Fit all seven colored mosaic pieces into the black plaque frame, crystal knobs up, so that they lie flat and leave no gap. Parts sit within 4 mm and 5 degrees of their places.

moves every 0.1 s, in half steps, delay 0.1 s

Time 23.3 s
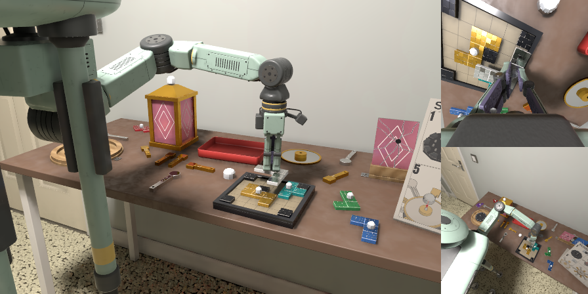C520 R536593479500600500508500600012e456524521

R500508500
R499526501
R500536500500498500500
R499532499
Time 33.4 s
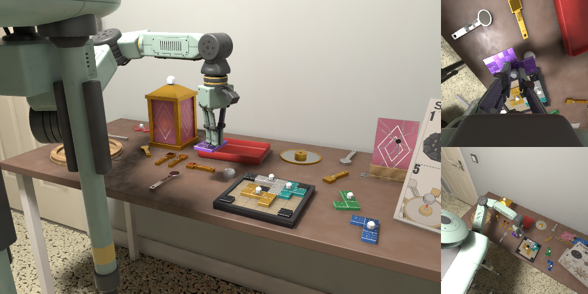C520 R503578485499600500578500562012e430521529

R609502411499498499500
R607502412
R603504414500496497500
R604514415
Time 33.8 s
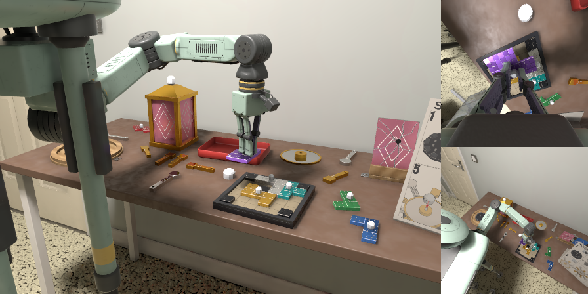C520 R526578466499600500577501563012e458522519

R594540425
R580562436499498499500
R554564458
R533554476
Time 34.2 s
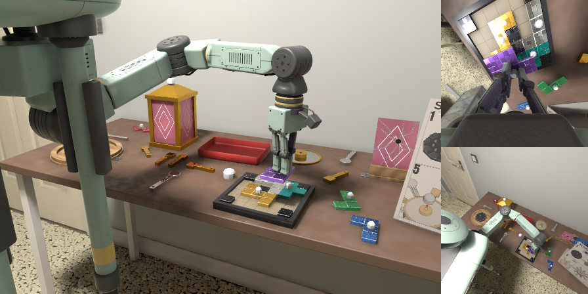C520 R544587451499600500576501565012e475527507

R514530492500500497500
hold
hold
R499500501
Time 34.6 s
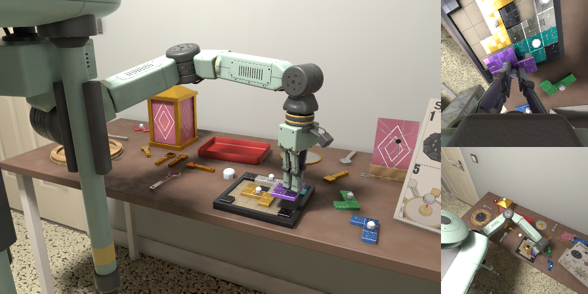C520 R546593449500600500576500565012e477529506

R500504500
R499518499
R499532499
R497534500
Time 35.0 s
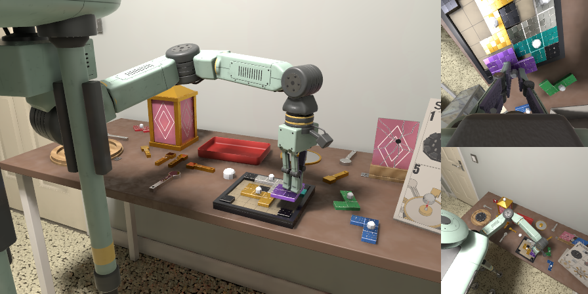C520 R546595449500600500576500565012e477531507

R499526501
R500518500
R501512501
R501506501
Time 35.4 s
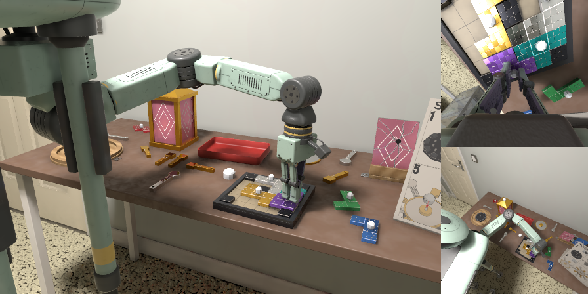C520 R546601449500600500576500565012e477533507

hold
hold
R500500500500500500514
hold
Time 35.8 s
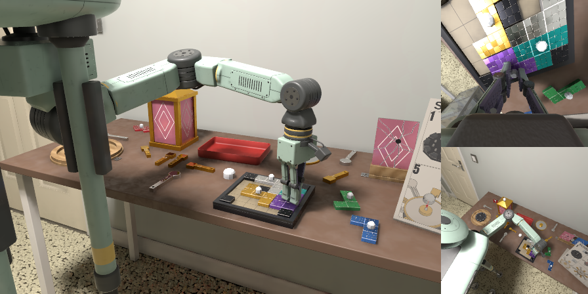C520 R546601449500600500576500565012e477533507

hold
hold
R500496500
R500472500
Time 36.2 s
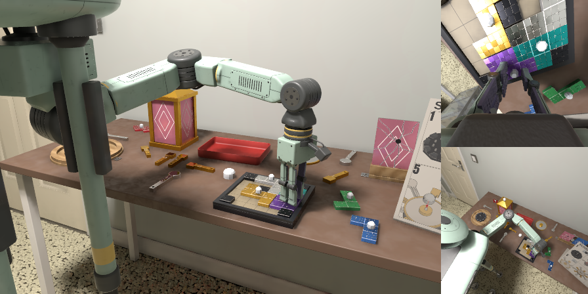C520 R546601449500600500576500565027e477533507

R506448503500498500500
R537446509500488500500
R573460518500478500500
R606478525500470500500
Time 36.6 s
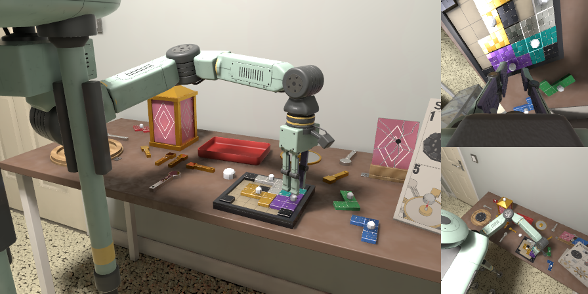C520 R551592450500600500572500569027e480529503

R621490530500466500500
R620510528500466500500
R610526527501466499500
R583536519501474499500
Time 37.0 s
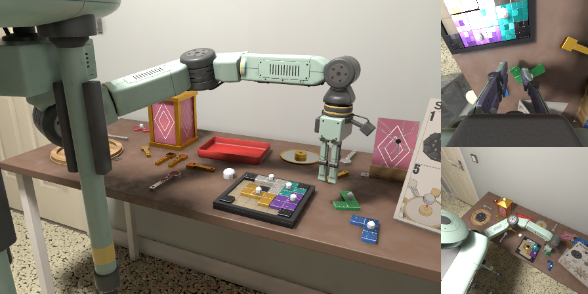C520 R575591456499600499554501584027e493534486

R552536513503482497500
R524524507503490497500
R508510503
hold
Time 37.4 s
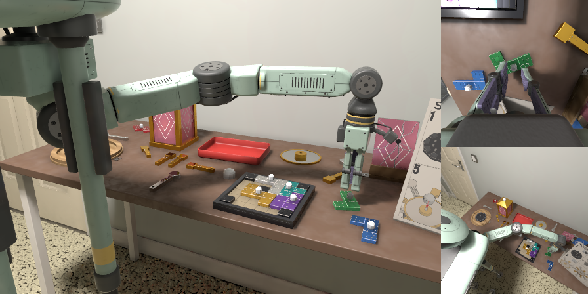C520 R585596459499600500543501590027e497539478

hold
hold
hold
R501500499
hold
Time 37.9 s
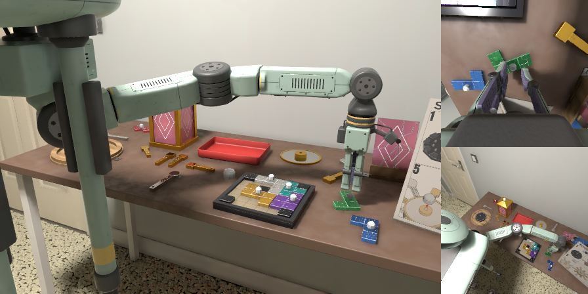C520 R585596459500600500543500590027e497539478

R501500499
hold
hold
hold
R499526499
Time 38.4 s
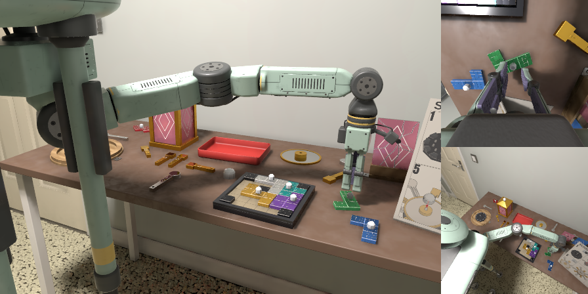C520 R585596458500600500543500590027e497539478

R494550497500502500500
R496546499
R499522501
R500506500
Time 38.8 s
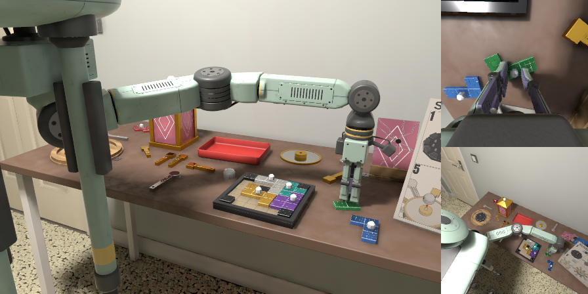C520 R584604458500600500544500590027e497542480

hold
hold
R500502500500500500473
hold
hold
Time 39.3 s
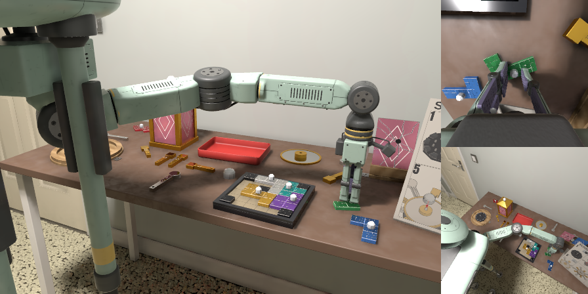C520 R584604458500600500544500590022e497542480

hold
hold
hold
hold
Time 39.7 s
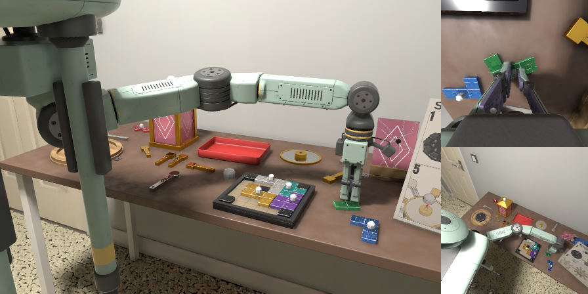C520 R585604458500600500544500590013e497542480

hold
R500486500
R500460500
R487440496500514500500
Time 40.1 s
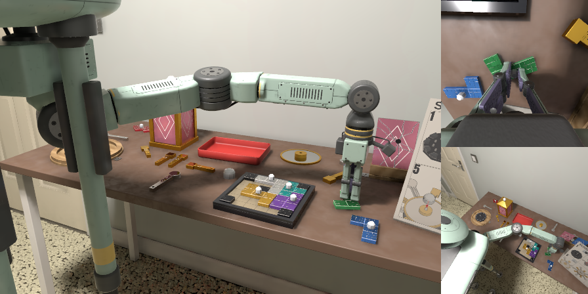C520 R584601458500600500544500590012e497540480

R465442490500542500500
R439454487500566500500
R422464481499580501500
R410474476499588501500
